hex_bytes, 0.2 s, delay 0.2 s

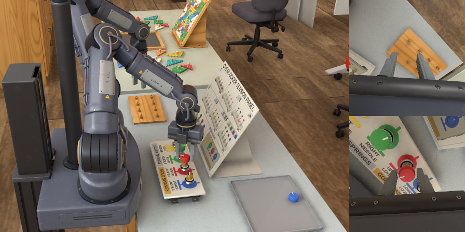R 49 888 1311, 0 100 0, 95 0 -32, 39. L -129 798 1697, 0 100 0, -74 0 67, 39. Base. Camera 1839, 1 49 87, 100 -1 0

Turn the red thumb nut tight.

7FA7FF8088007FB2C3A58800800800800800800A50800800800
